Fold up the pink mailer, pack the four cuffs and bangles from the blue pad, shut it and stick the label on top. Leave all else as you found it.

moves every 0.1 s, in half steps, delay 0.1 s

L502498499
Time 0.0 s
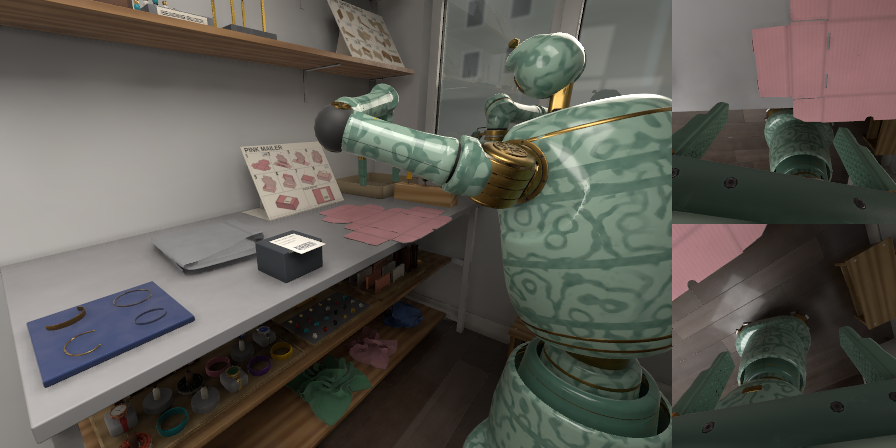C517 R621545500500600500585500552110e685501535 L530541479500600500585501553110e500500415

hold
R501498497
R501498497 L499500498
L499498498
R502486499e505486496 L501486497e507470492
R503468496501500502500e507468488 L503468496501500502500e516438483
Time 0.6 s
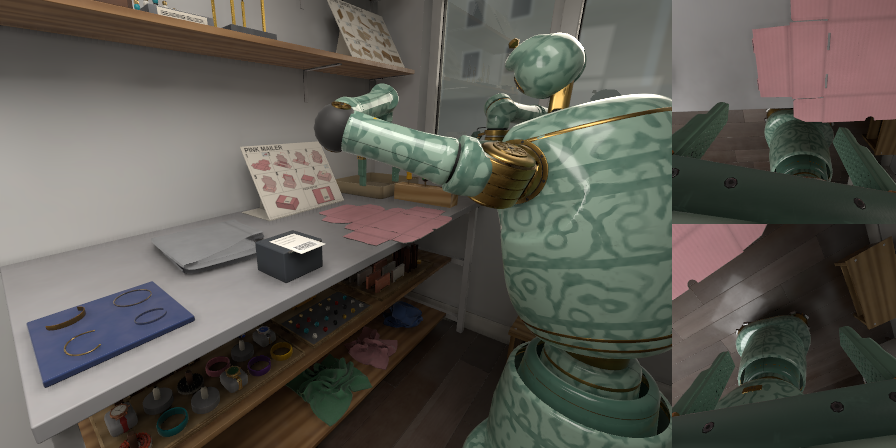C517 R622545500500600499585500553110e685501535 L530541479500600499585501553110e500500415

R505456496e510454484 L505452496503500501500e520428481
R503454496e507452483 L503452496e520434486
R500460500e506458486 L498462501e518442491
R497474504499500498500e505462487 L497474504e515450495
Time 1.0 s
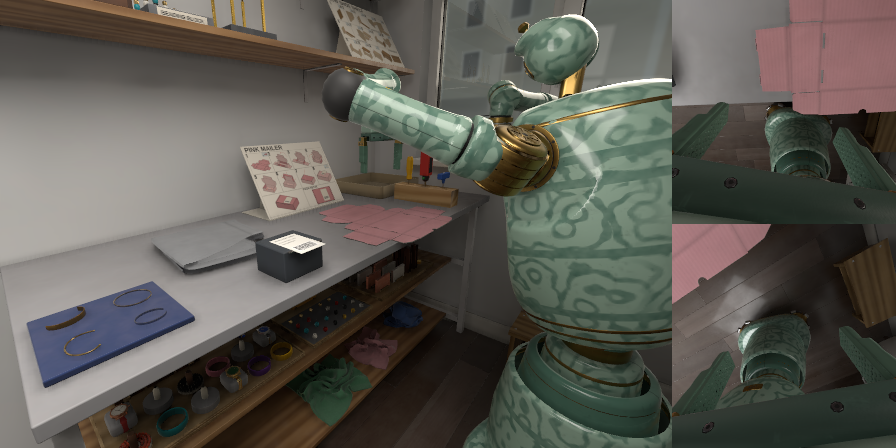C517 R622536499499600500585501553110e687492531 L530532478499600500585500553110e504486411

L499490503500500500500e511468499
Le504492503
hold
L500498500500500500500
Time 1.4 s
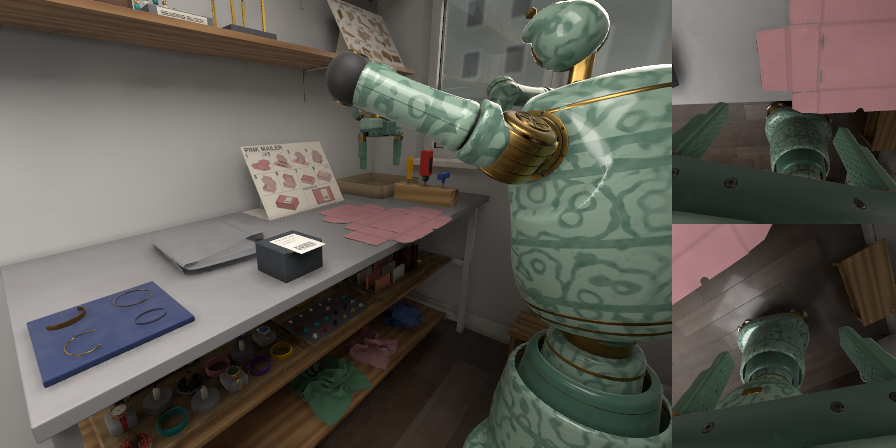C517 R622533500500600499585500553110e688487530 L530530479500600500585500553110e506479411

hold
R502498499
hold
L503498479
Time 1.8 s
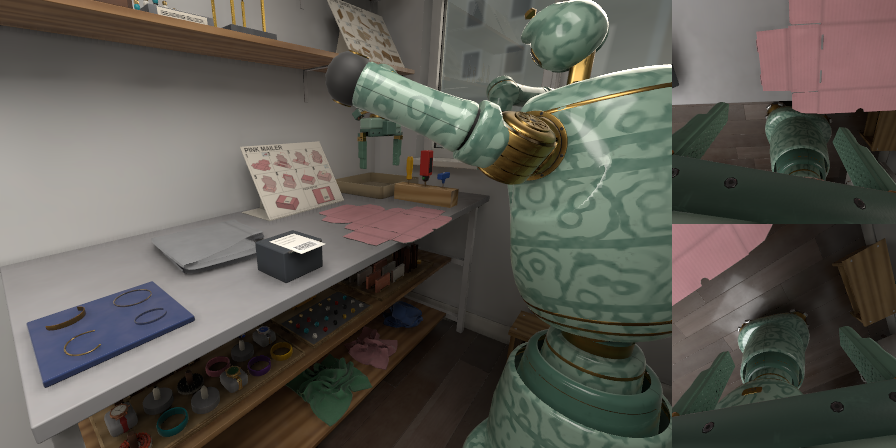C517 R622533500500600500585500552110e688487530 L530529479500600500585501553110e506479411

L511498435
L517498403
L519500393
L516500414499500498500
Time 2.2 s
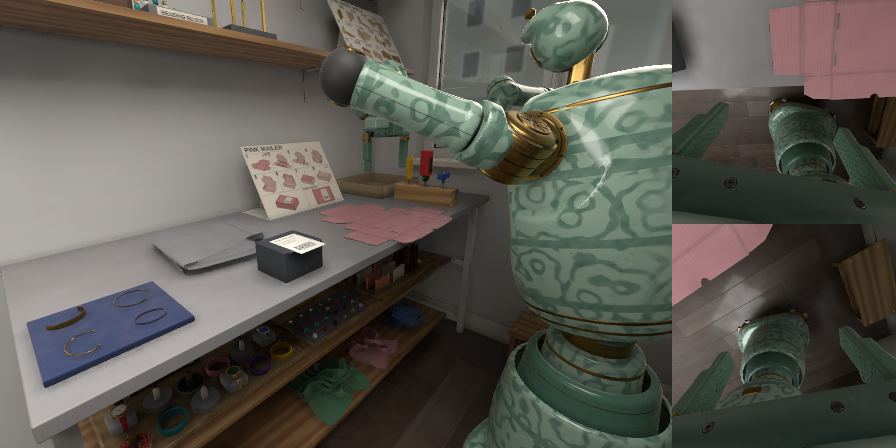C517 R622533500500600500585500552110e688487530 L533529464499600501585500553110e504480400

L509500458
hold
hold
hold
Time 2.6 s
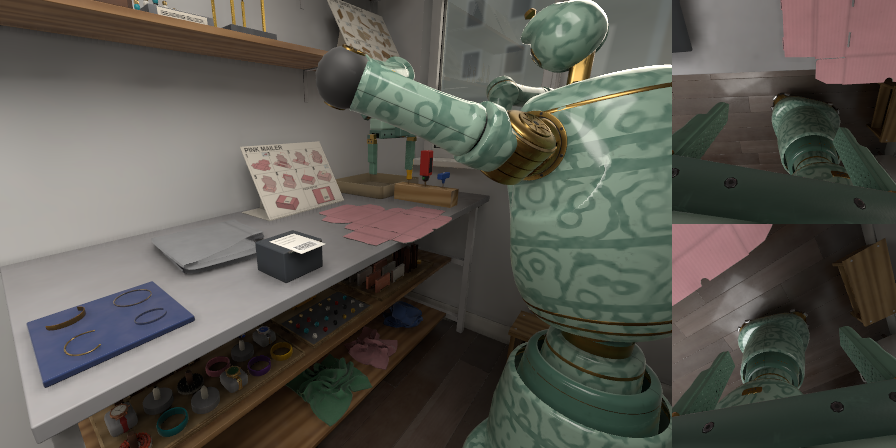C517 R622533500500600499585500552110e688487530 L534529455500600501585500553110e503481390

hold
hold
L501498497
L501496497
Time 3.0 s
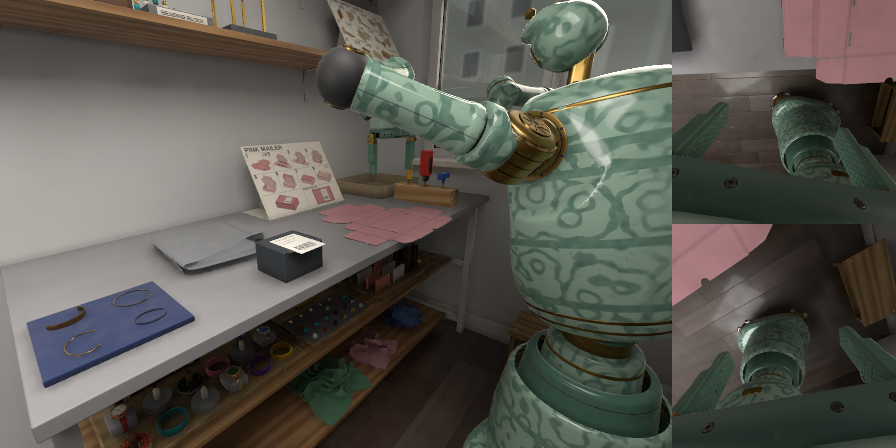C517 R622533500500600500585500552110e688487530 L534529456500600500585500553110e503481391

hold
hold
hold
hold
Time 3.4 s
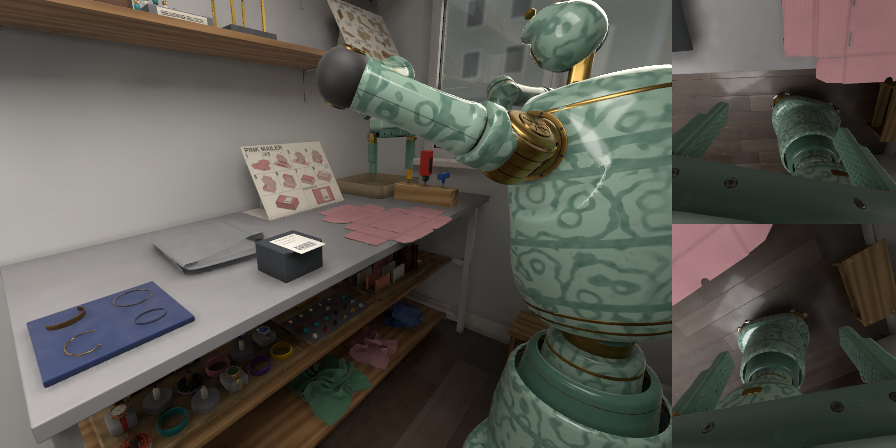C517 R622533500500600500585500552110e688487530 L534529455500600500585500553110e503481390

R500500496498500501500
R500500491496500500500
R500500487492502502500e504500500
R500500482488502503500e508496498
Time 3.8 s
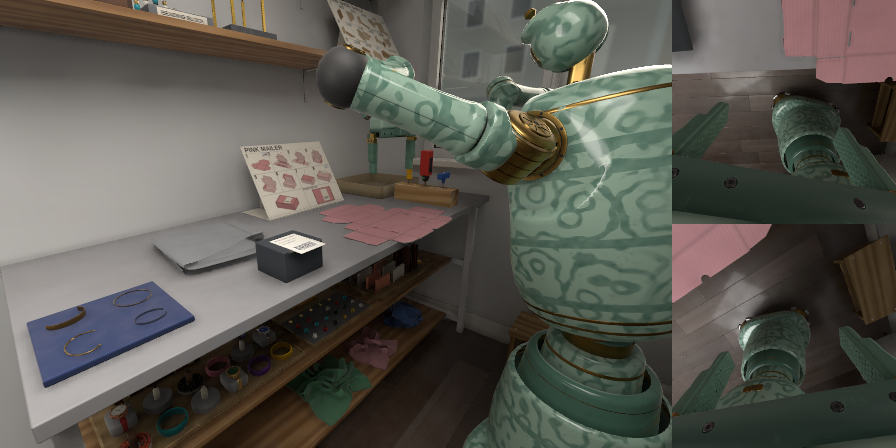C517 R621533499500600497585502552110e688488530 L534529455500600500585500553110e503481390

R499500476484504503500e508498498
R497500470481504502500e504500500
R496500464478506504500e509502500
R493496459472508507500e513502500
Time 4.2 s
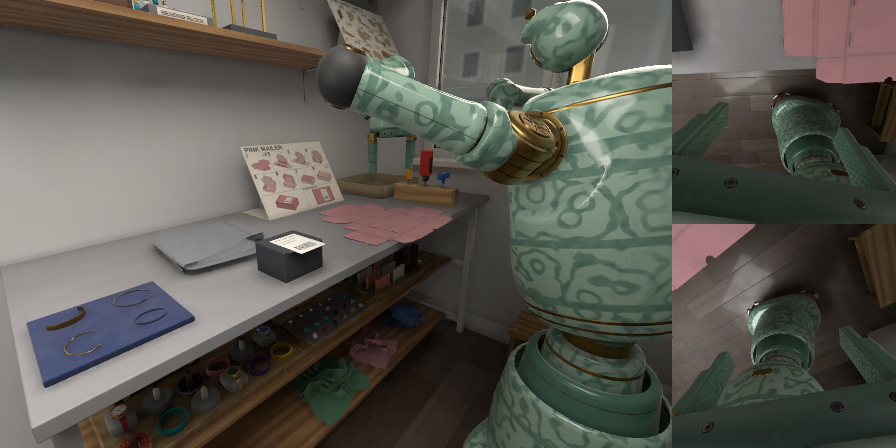C517 R621534493498599484587510549110e689487530 L534529455500600500585500553110e503481390

R493490453468512507500e513502500
R491486449463514507500e515504499
R485480445459518507500e517502498
R482472444454522507500e517502498
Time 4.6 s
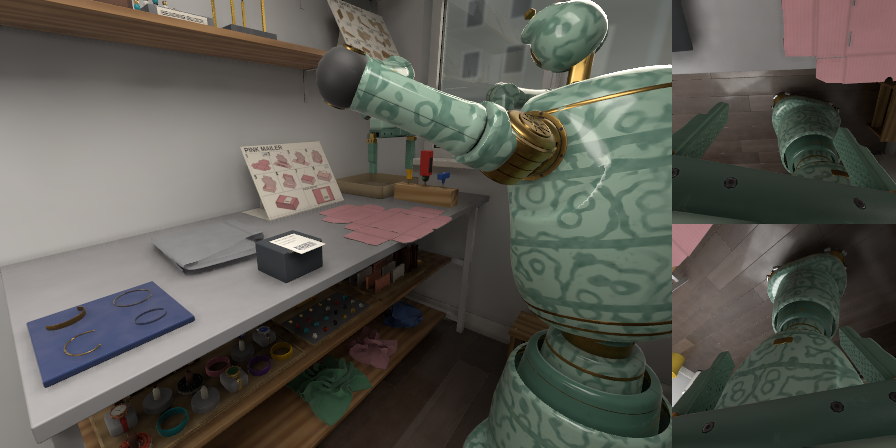C517 R619531483490591461590525536110e692488529 L534529455500600500585500553110e503481390

R477462444452526506500e521504497 Le500502500
R471452450447532506500e519506498
R464442458444538505500e522506496 Le502496499
R457434467442542504500e522504496 Le501498497
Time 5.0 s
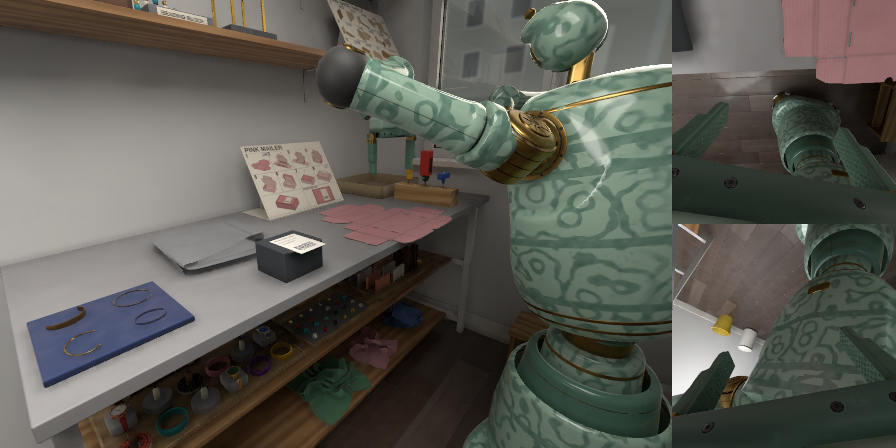C517 R613522471476570433593536504110e696488529 L534529455500600500585500553110e503481390

R451428482436546502500e524508495 Le501500502
R445422500434552497500e524508495 Le499500498
R441420520431558491500e524508495 Le500500500
R439424543428562488500e526508494 Le501500502
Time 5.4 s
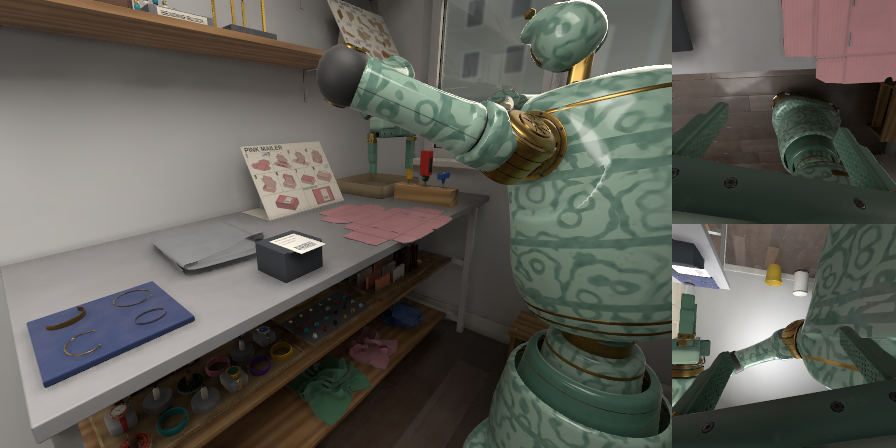C517 R602506469449536422586523455110e700489528 L534529455500600500585500553110e503481390

R438432565423564484500e525508492
R440444587417566476500e522504494 Le500500500
R446456604412570469500
R455472618406570466500
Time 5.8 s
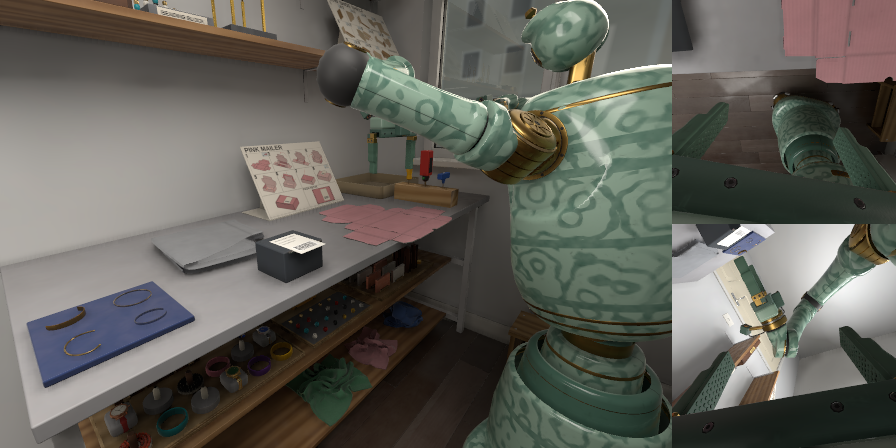C517 R588492485418506444553471420110e705489526 L534529455500600500585500553110e503480390

R465488626398570463500
R480508628390570462500
R497526622388570466500
R511540610389570469500
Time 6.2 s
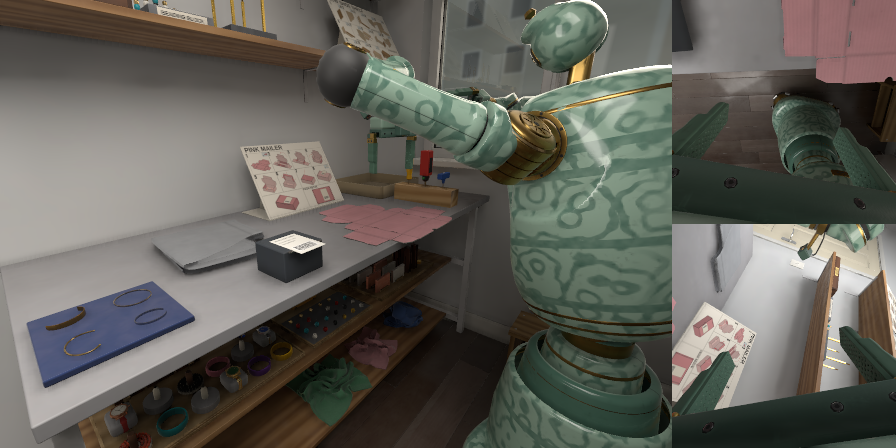C517 R581492512401507489498409459110e708487524 L534529455500600500585500553110e503481390

R524550595393568472500
R537560580397568476500
R548566563402570476500
R560568546409570477500
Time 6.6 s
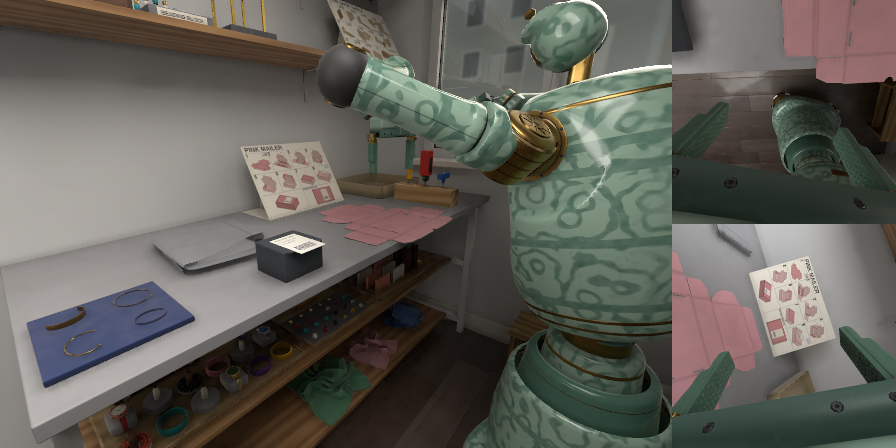C517 R587504532409534523479413545110e709486523 L534529455500600500585500553110e503481390

R568568529416570478500e505488493
R571564514422568478500e502490495
R574558502429568477500e500490496
R575552490435566476500e498490496
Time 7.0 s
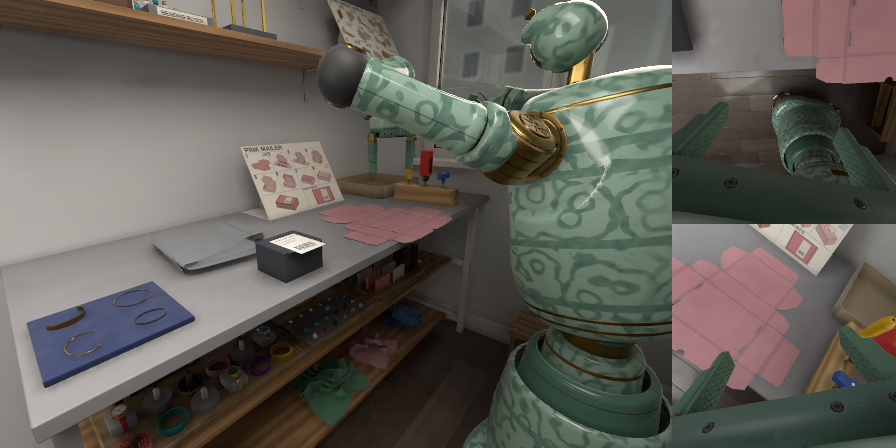C517 R601519538433567532505461592110e711484522 L534529455500600500585500553110e503481390

R574542482444562476500e500488496
R573534476450558475500e502488495
R570526470456552474500e500490496
R565518469464548475500e500490496
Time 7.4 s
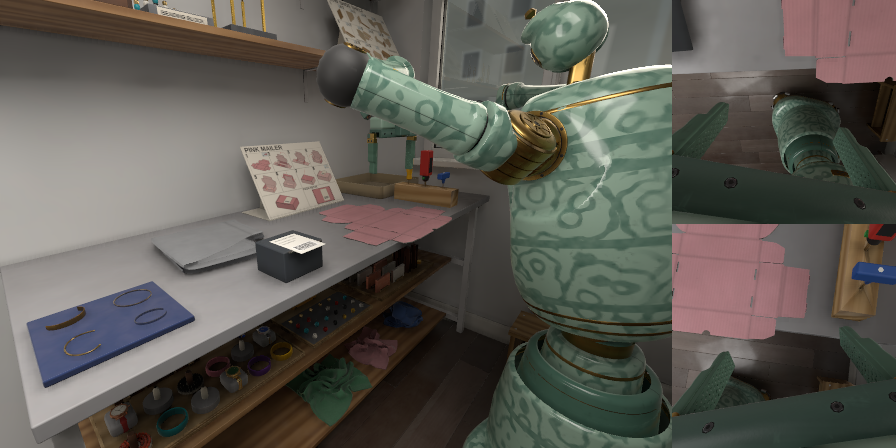C517 R617528534461589524544496589110e712483521 L534529455500600500585500553110e503481390

R559512469468544475500e498490496
R555508471473538477500e498492496
R549504472479534479500e498492496
R543500475481530480500e499494498
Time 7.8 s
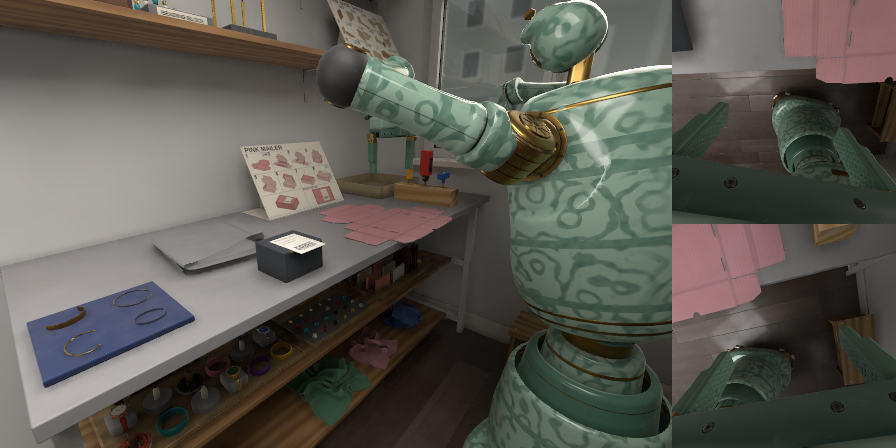C517 R630530527482598511570504571110e713481519 L534529455500600500585500553110e503481390

R536496478485524483500e497496499
R529496482489520486500e499494498
R524496486491516486500e499494498
R519496489493512490500e497496499
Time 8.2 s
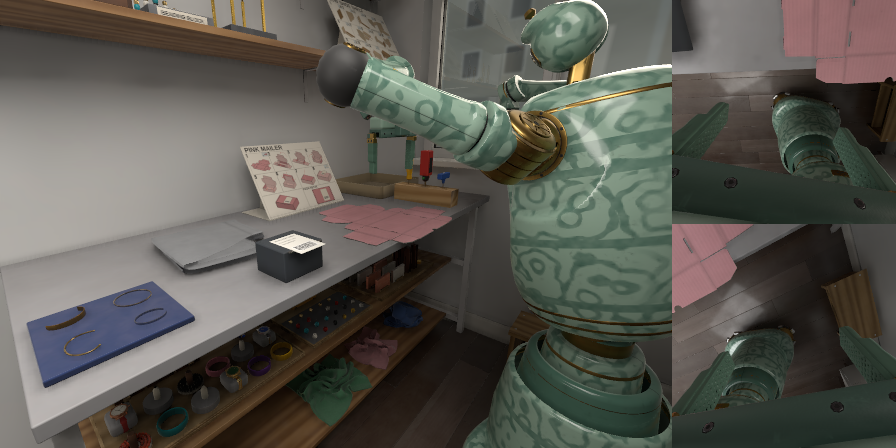C517 R638530523495600503582502557110e713480519 L534529455500600500585500553110e503481390

R512498492495508494500
R506498495
R503498496499502498500
hold
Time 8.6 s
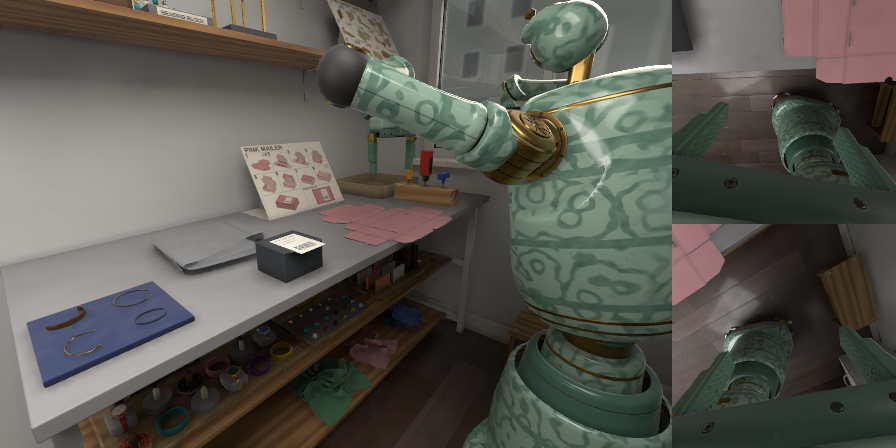C517 R640530522500600500585500553110e713480519 L534529455500600500585500553110e503481390

hold
B501500501
B503499504
R500500500 B507499508
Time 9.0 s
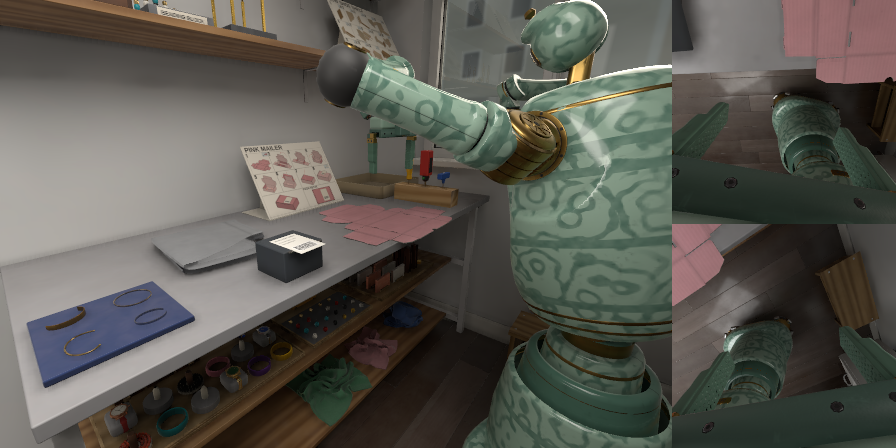C517 R640530522500600500585500553110e712479519 L534529455500600500585500553110e503481390

B510498512
B513497516
B516497519
B519497522
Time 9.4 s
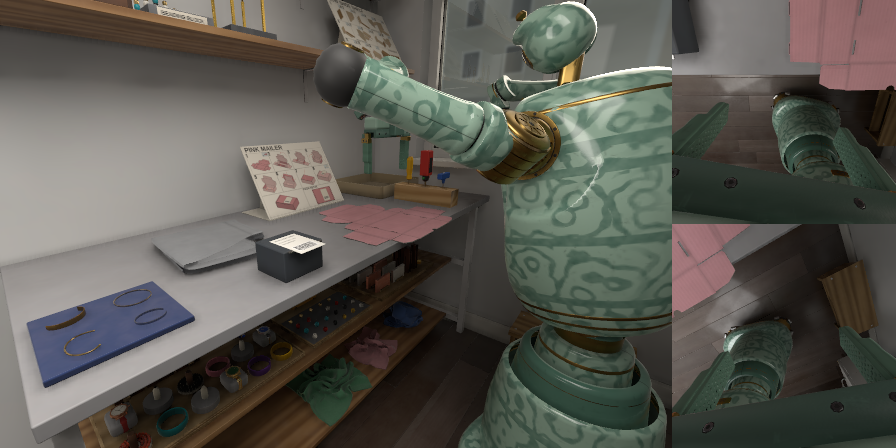C517 R633530526500600500583500556110e707479525 L530529455500600500583500556110e502481389

B521496525
B522496526
B524496527
B524495528
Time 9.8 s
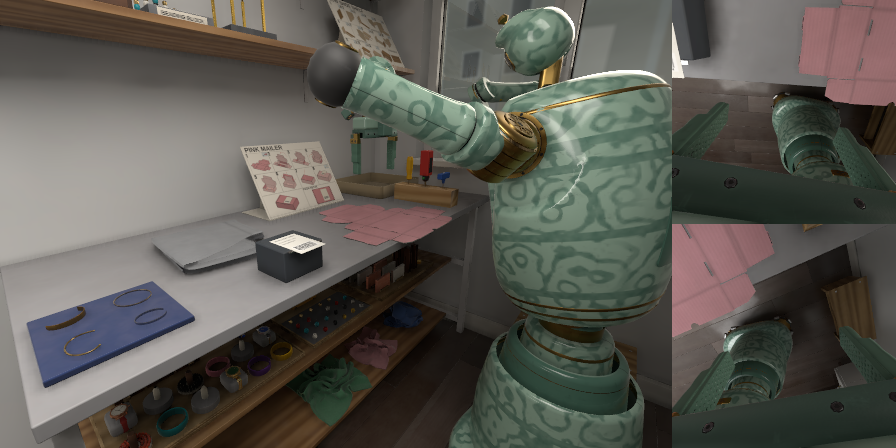C517 R619530534500600500578500562110e693479538 L522529456500600500578500563110e499481387

B524495528
B523496527
B522496526
B520496524
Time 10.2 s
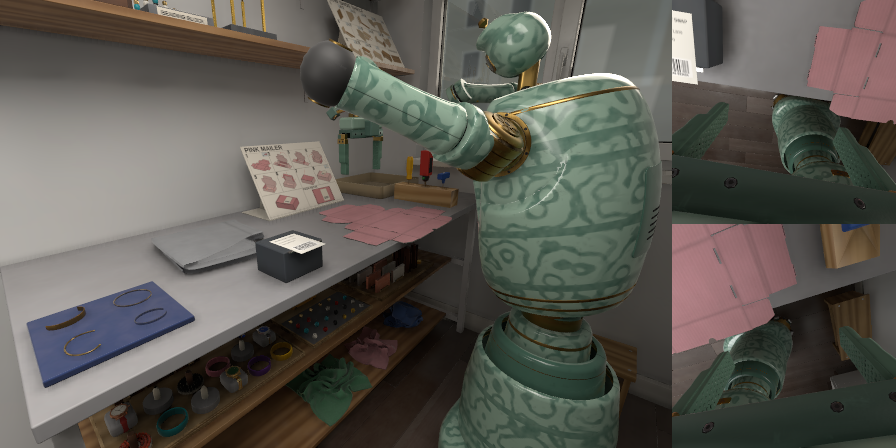C517 R603530542500600500572500569110e677479552 L514529455500600500572500569110e497481385

B518497522
B516497519
B513498515
B509498511
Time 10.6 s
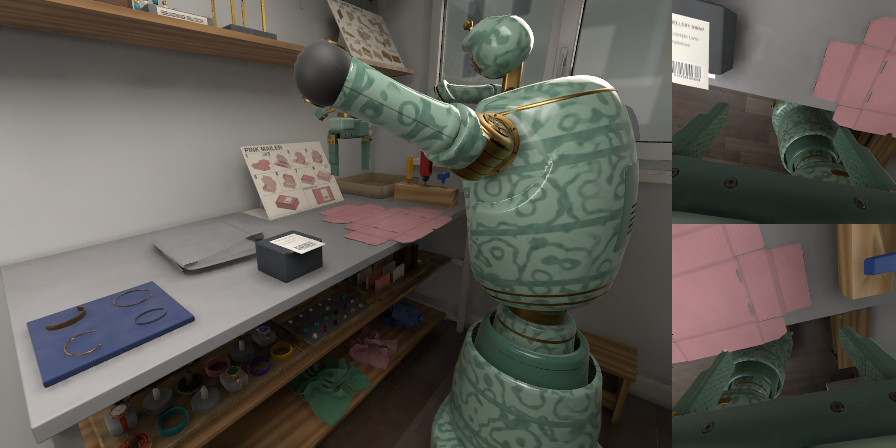C517 R591530546500600500568500573110e664479562 L507529454500600500568500574110e495481383

B505499506
hold
hold
hold
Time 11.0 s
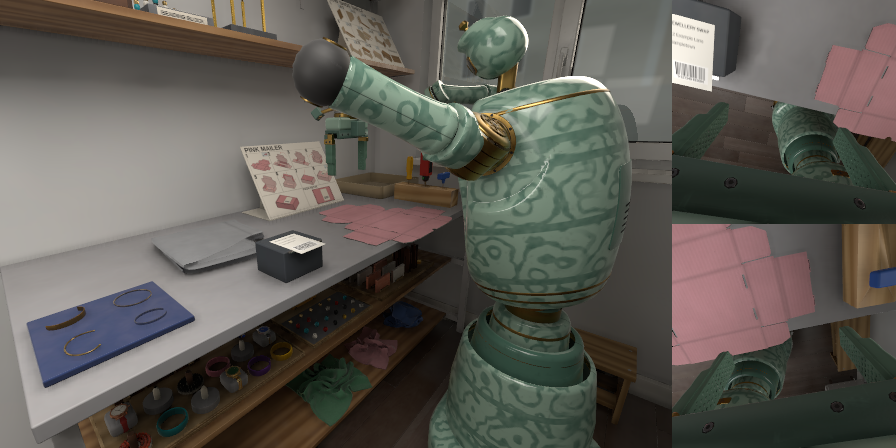C517 R588530547500600500567500574110e659479565 L506529454500600500567500575110e494481382

hold
hold
hold
hold
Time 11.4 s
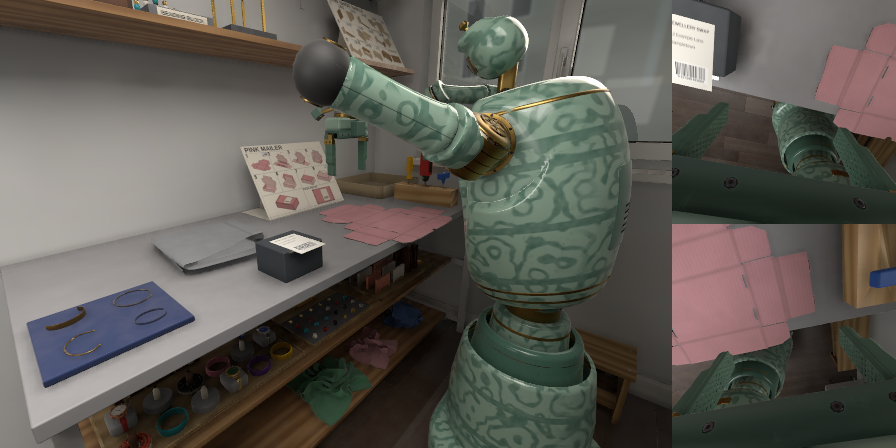C517 R589530547500600500567500574110e659479565 L506529454500600500567500575110e494481382

R483524515498500501460 L501524535502500499460
R466550530497500504460 L503550570503500496460
R460560537495500504460 L503562585503500496460
R459558535497500504470 L505560584505500497470
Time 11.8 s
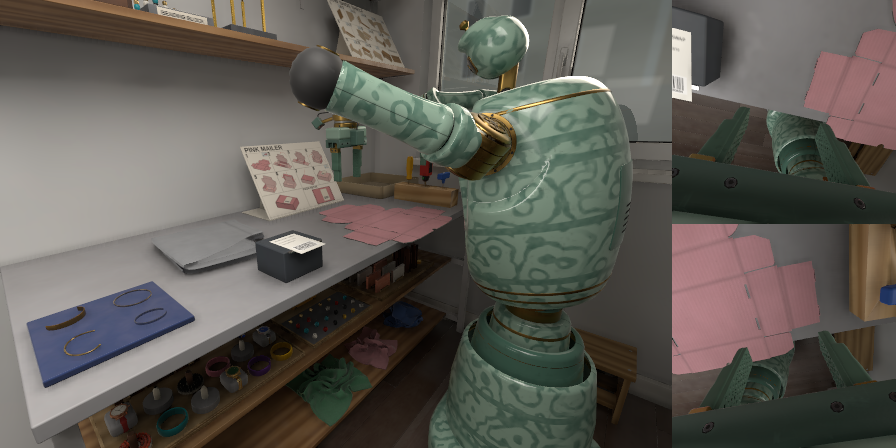C517 R583537552499600498567502574070e656482567 L506536464502600501567498575070e492482390

R460556533497500504500 L505558580505500497500
R460556533498500505500 L504558581505500497500
R461558534498500505500 L504560582505500497500
R461558534496500506500 L504558582505500497500
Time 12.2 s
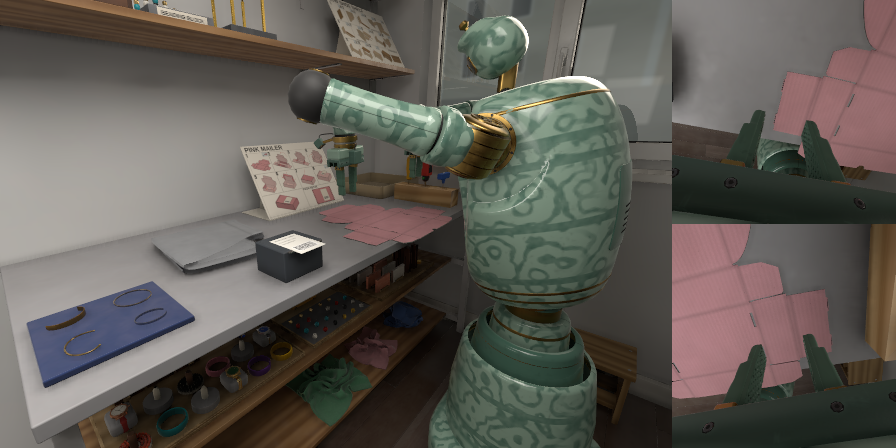C517 R574550559496600495567506574040e649489570 L507550482504600503566495575040e489487408

R464558531 L504558582508502498500
R468558526497500504500 L504560581
R477560520 L504564567505500497500
R483560515 L502568550
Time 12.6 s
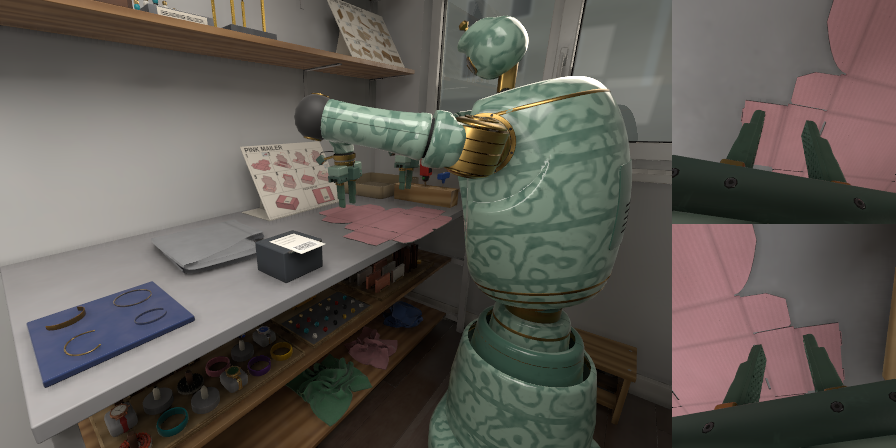C517 R566563565494600492567510574040e642496572 L508564499506600506567491574040e489496425

R490558507 L501572529
R498552501 L501568511
R502532499501500502500 L501542502503500501500
L501512497
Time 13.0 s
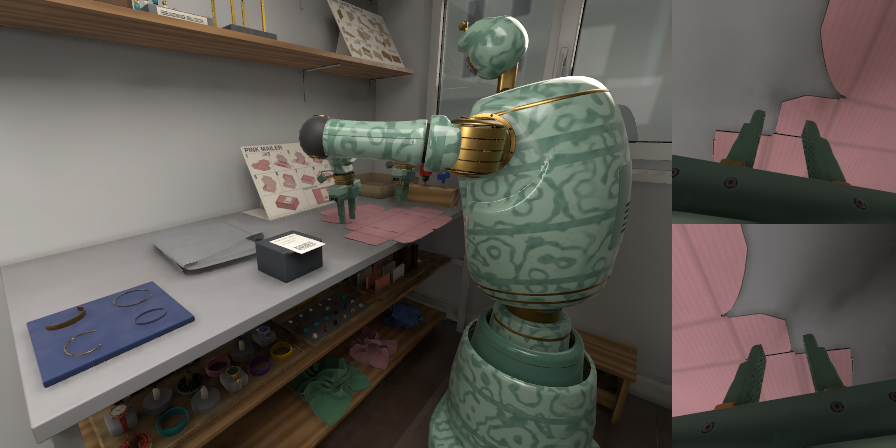C517 R564575567494599492567510574040e639503573 L508579505507600507567490574040e490506432

hold
hold
R500500500
hold
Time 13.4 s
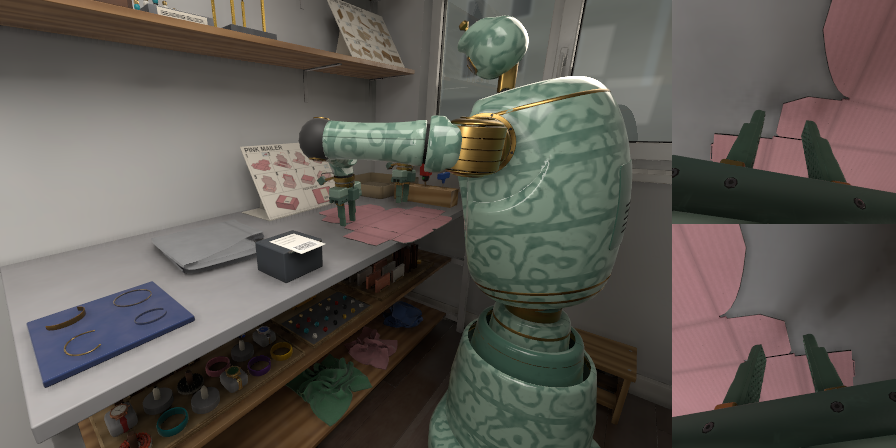C517 R564576567493599492567510574040e639504573 L508579505507599507567490574040e490507432

L500498500
hold
hold
hold
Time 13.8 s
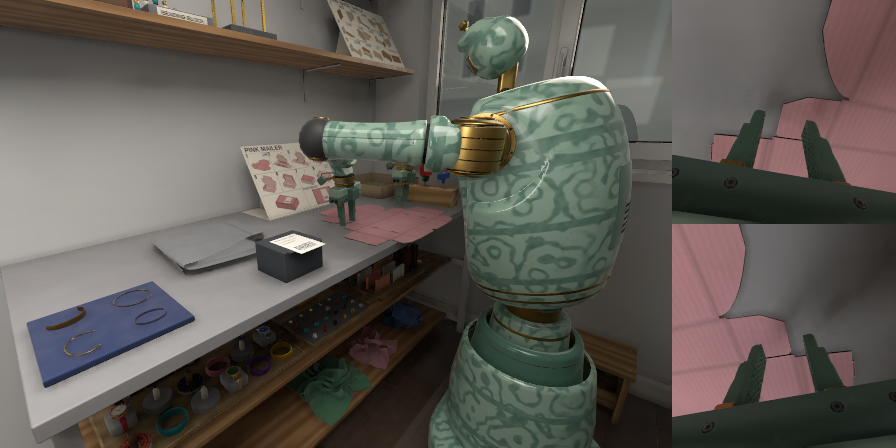C517 R564576567493599492567510574040e639504573 L508579505507599508567490574040e490507432

hold
R497518499 L506516499
R493536499 L510532502
R491536495 L512528506
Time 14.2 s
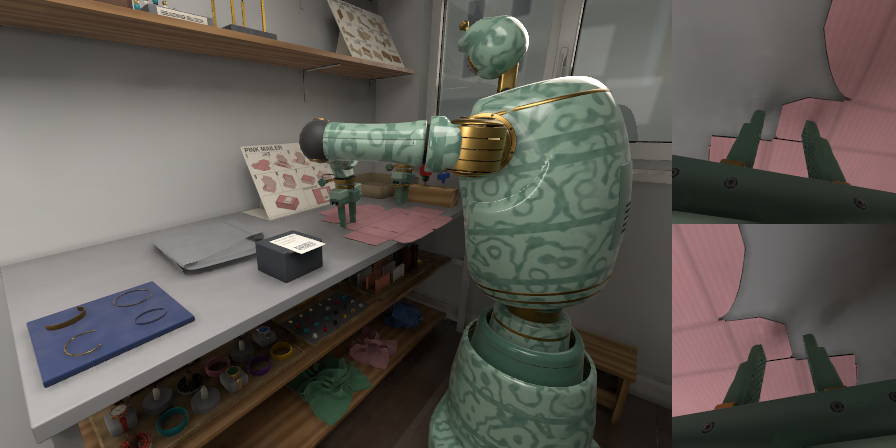C517 R564579567493599492567510574040e639505573 L509582505507599507567490574040e490508432

R490524489 L512516510
R488512484 L516510515
R484510481498498501500 L520510519
R485510483 L516508515
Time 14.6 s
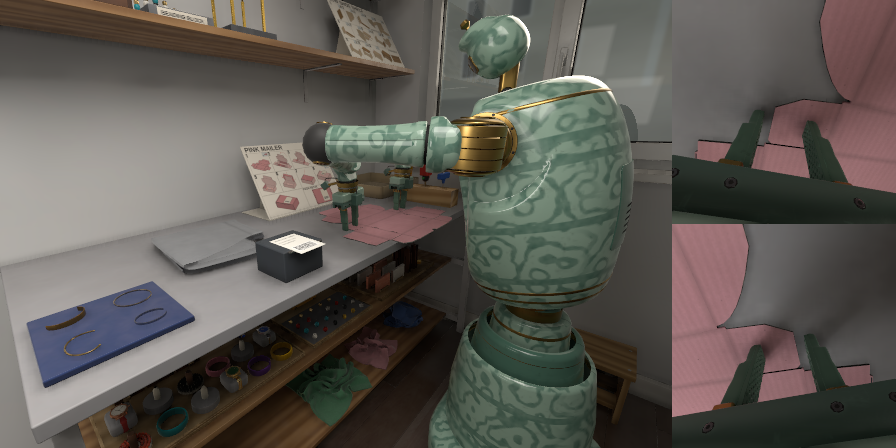C517 R562582565494600494567509574042e635507573 L511584506506600506567491574041e491510435

hold
L505508506
hold
R492508493 L502508504
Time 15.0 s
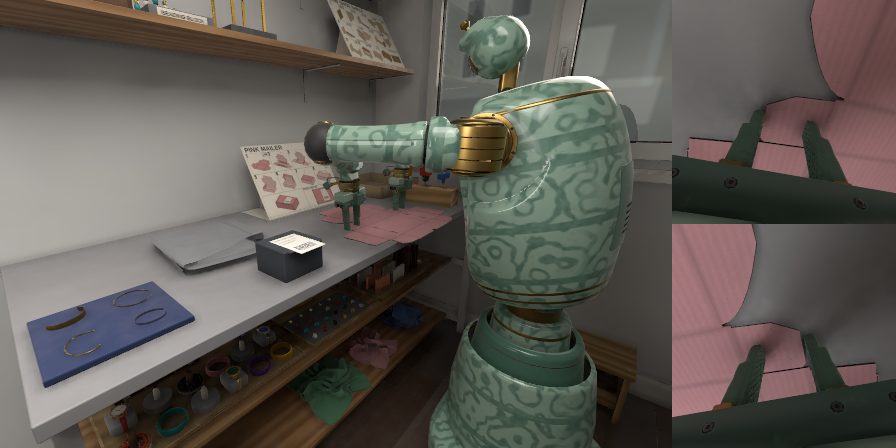C517 R561582564495600495567508574042e634507572 L512584507506600506567492574041e492510437

R478508486e486500498 L490508498
R464506480 L473506491
R456506477 L462506485
R454504474 L461504483
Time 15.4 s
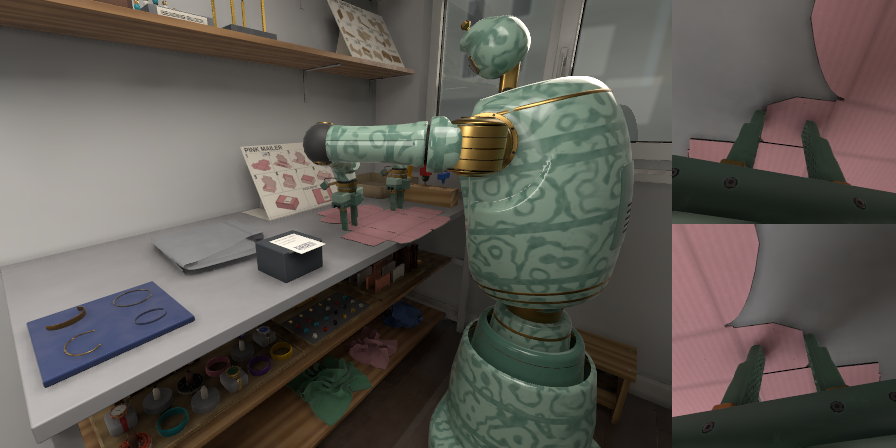C517 R558582563495600494567508574042e630506572 L509584506506600507567491574039e491510435

R454504474 L461504483
R455502475 L463502483
R456502474 L464502484
R459500475 L465500483
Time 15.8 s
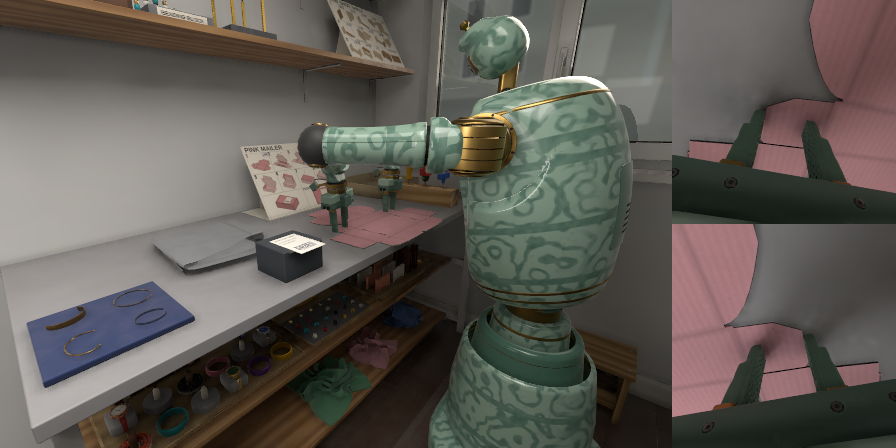C517 R549582559495600494567508574042e622506570 L500584502507600507566490574040e489510429

R459500475 L465500483
R461498479 L469498486502500499500
R475498485 L483498493
hold
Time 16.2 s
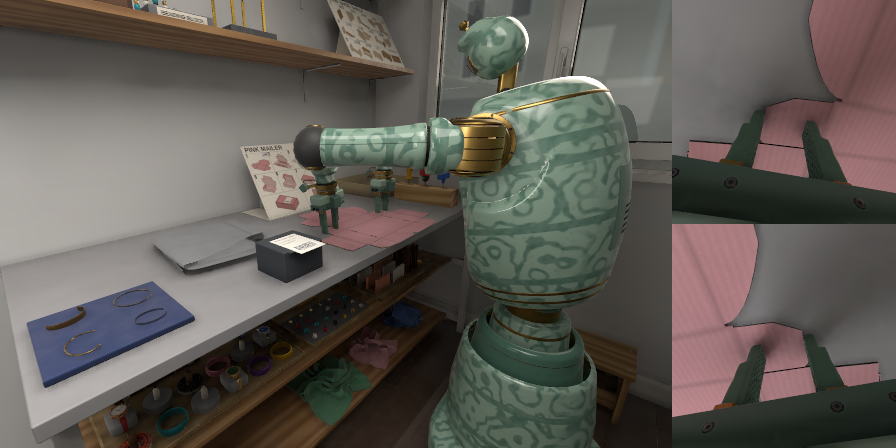C517 R542582555494600493566509574041e615507568 L493584498507600507566490574041e488511425

hold
R497500495 L505498502
R497498495499500503500
R498492496 L505492502502498499500
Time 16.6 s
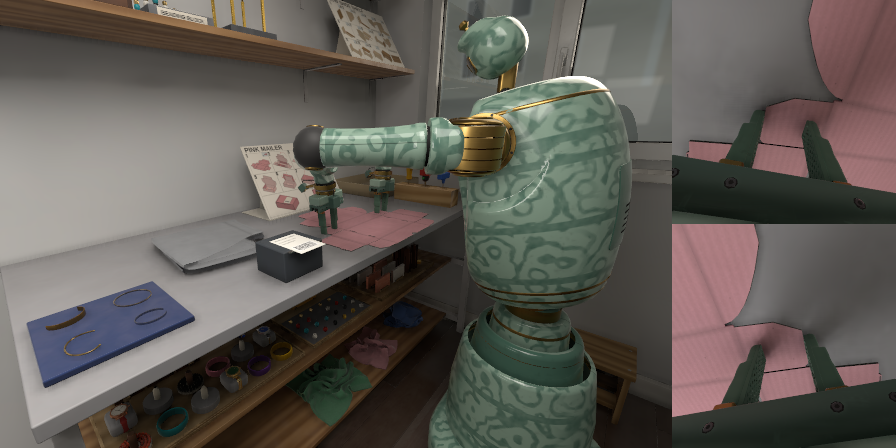C517 R541582554494600493566509574041e614507567 L493584498506600507566491574041e488511424

R496484497499498503500 L508484503
R494476496 L511476504
R494470492 L512470507
R489464487495500503500 L513464514505500496500
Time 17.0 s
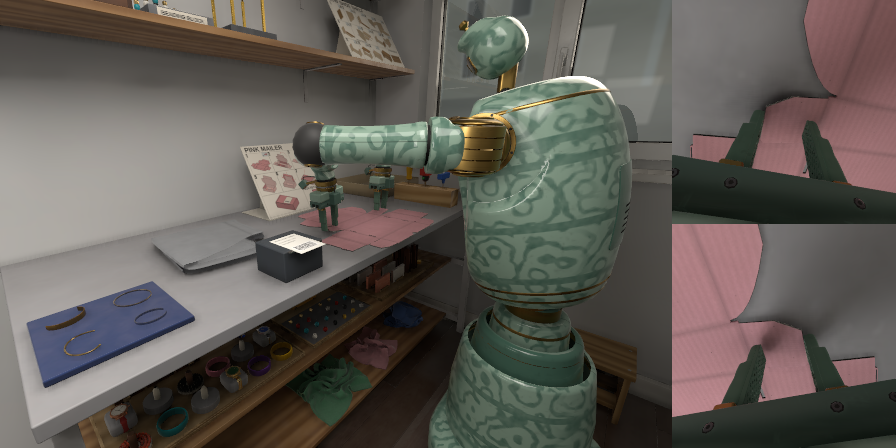C517 R541578555493600493566510575041e615505567 L493580498506600507566491575041e487509424

R484462481492500506500 L518460518507500492500
R479462475487500511500 L525460524512500488500
R474466470483500515500 L529464528517502485500
R472474465480500519500 L532472533520502481500
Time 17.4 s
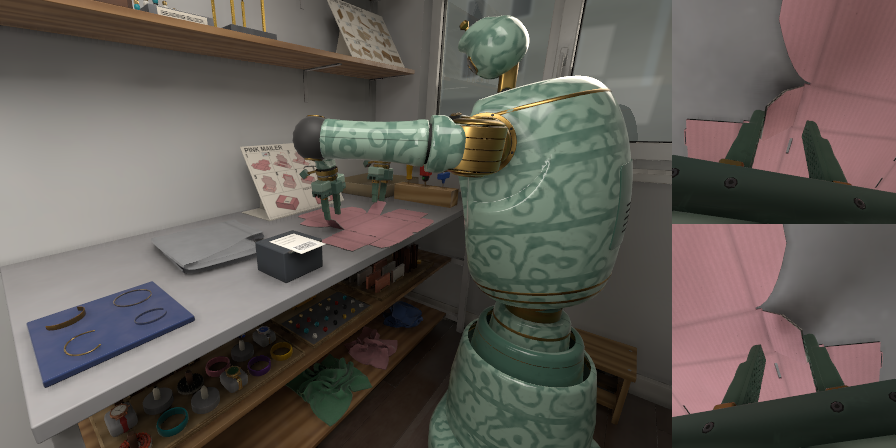C517 R538570551488598487565517574041e615502567 L496571502511598513565483574041e488506424

R467482460477500520500 L535480536522500481500
R465494459477500520500 L536492538522500481500
R465506459478500519500 L536502538521500479500
R468520462481500516500 L535516536519500480500
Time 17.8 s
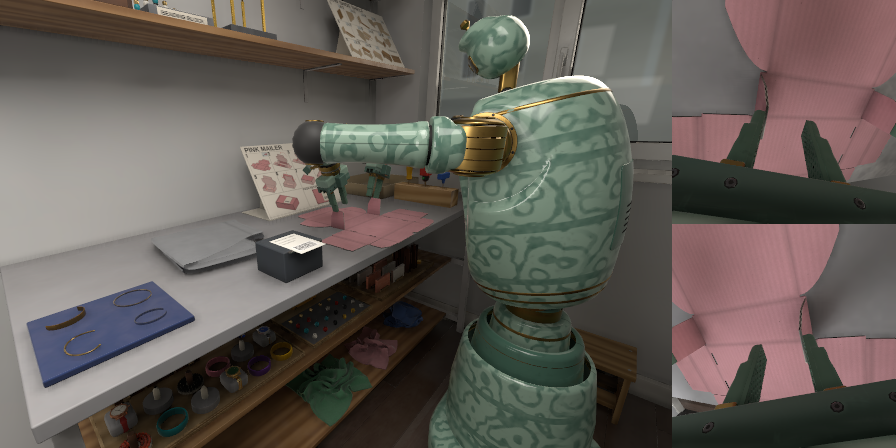C517 R531564543475593472561537570039e617504568 L503566510524593528562463570039e487508423

R471532467484500512500 L533528531515500484500
R475532472489500510500e489528496 L527532527511500490500
R485530478495500507500e491520495 L520528519506500495500
R490532485e491520495 L514530511
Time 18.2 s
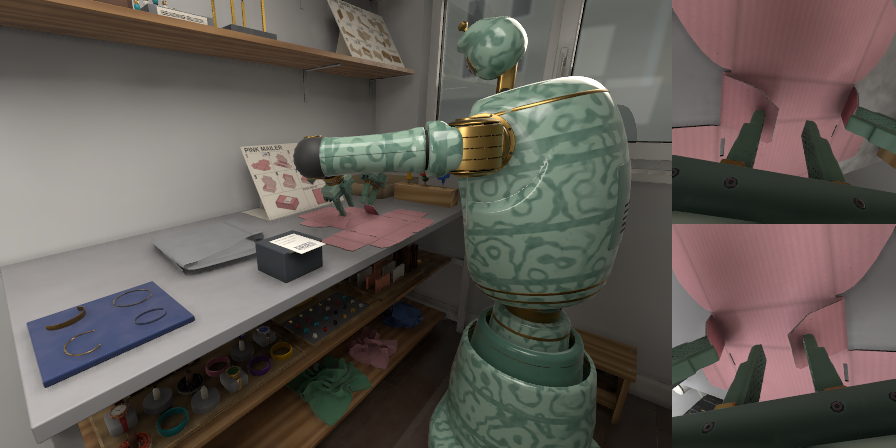C517 R525570536468587463558549566040e615511568 L509572516533587537557451566040e488516424

R495532494 L506532508
R498524496 L504526503
R501520497 L503518501e501504502
R501516497 L502516499e501502502
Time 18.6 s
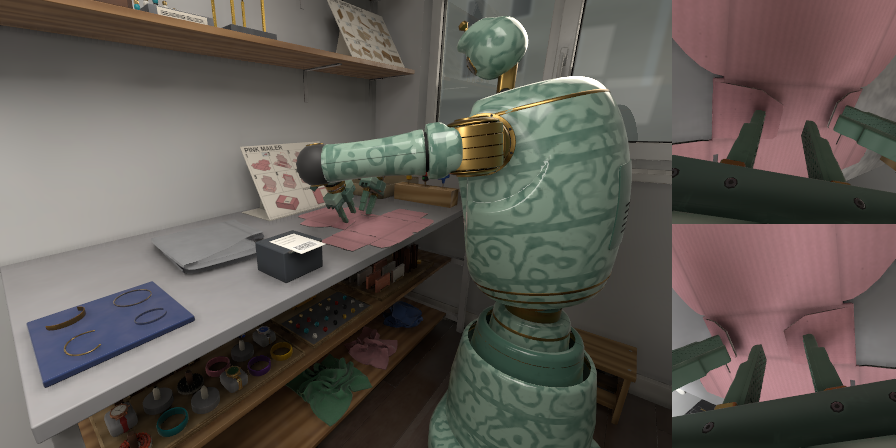C517 R524577535467587463557550565040e613515567 L510578518533587537557450565040e489520426

R502512499 L499508498
R510486511503500496500 L490482489495500504500
R522456523509500491500 L479452475491500509500
R531432532512500488500 L473432467487500511500
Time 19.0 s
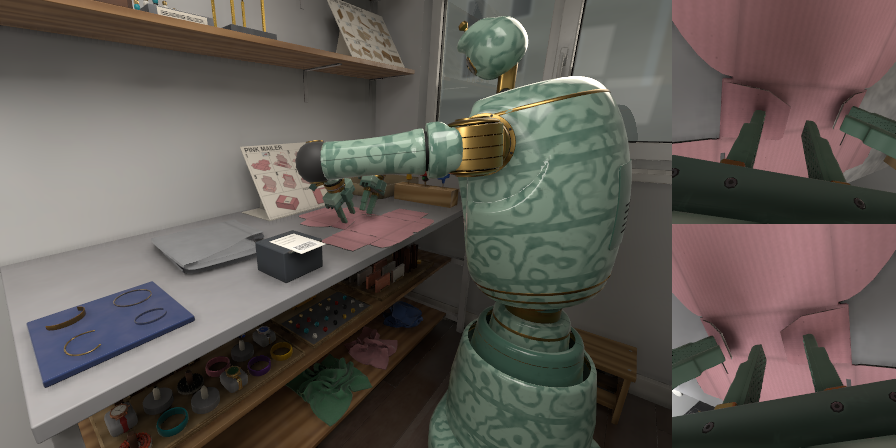C517 R525575537469588465558547566040e613515567 L509577516531588535558453566040e488519426

R536430538515500486500 L469432459485500514500
R541446543520500481500 L464448453480500519500
R549464541521500479500 L465466446476500518500
R564486518518500482500 L490486434479500517500
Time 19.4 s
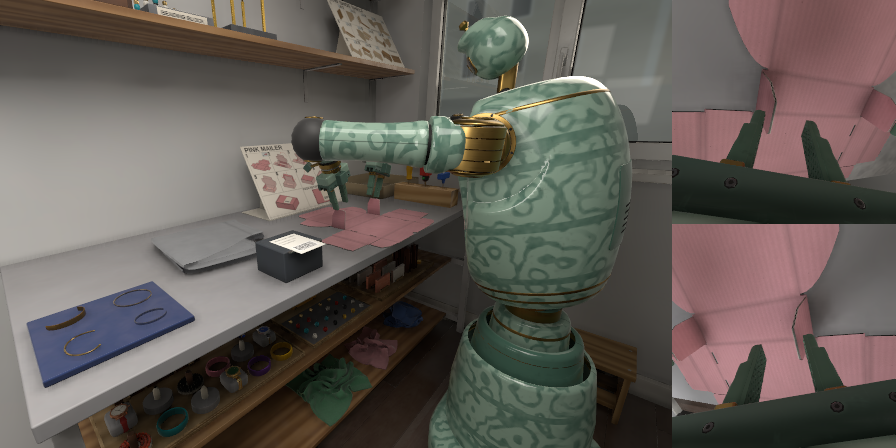C517 R534562545479595477563531571040e617503568 L501564507520595524563469571040e487507422

R580504490515500486500e539470508 L518506422485500514500
R584516471511500490500e545482509 L538520417489500510500
R583526460506500495500e547496510 L548526421491500504500
R581530456505498496500e547502510 L552530424493500503500
